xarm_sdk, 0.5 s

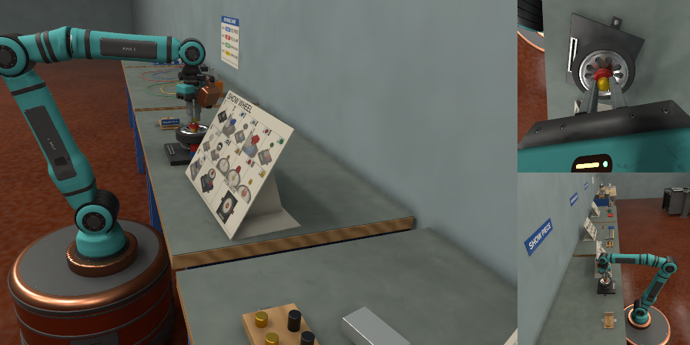R 351 217 138, 0 0 -100, 22 97 0, 21. Base. Camera 1177 -897 535, -41 82 -40, 88 47 4
arm.set_servo_cartesian([350.8, 217.3, 137.6, -179.8, 0.1, 167.1])
arm.set_gripper_position(163)
base.move(0.0, 0.0, 0.0)

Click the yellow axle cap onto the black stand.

arm.set_servo_cartesian([350.8, 217.7, 137.6, -179.9, 0.1, 167.1])
arm.set_gripper_position(75)
base.move(-0.1, 0.1, 0.0)
